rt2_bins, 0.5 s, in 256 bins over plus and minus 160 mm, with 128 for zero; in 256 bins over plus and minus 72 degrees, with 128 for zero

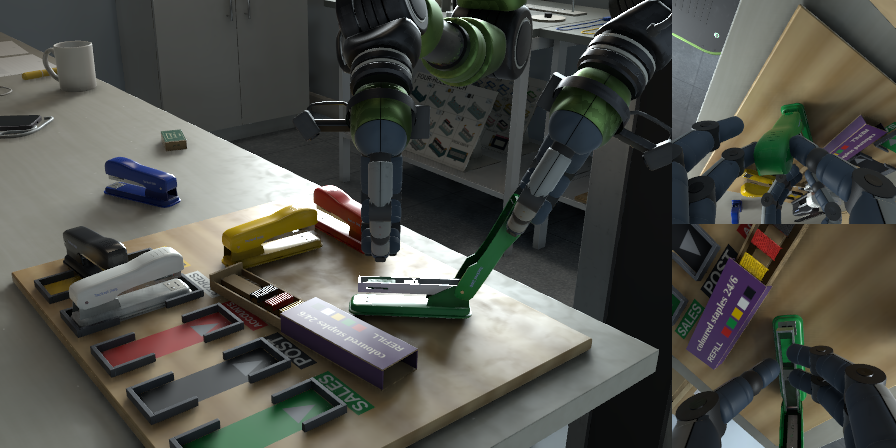R 425 -11 835, 12 17 -98, -63 -75 -21, 6, tips 0 -12 146, 12 11 147, -12 11 146. L 330 82 868, 24 -33 -91, 88 48 5, 26, tips 0 12 143, 12 -41 147, -12 -23 149. Camera 873 525 1160, -54 -74 -40, -80 59 -1

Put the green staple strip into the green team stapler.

0 130 124 134 127 129 130 222 128 122 128 128 135 128 128 135 128 133 124 132 130 130 133 231 128 128 128 128 128 128 128 128 128
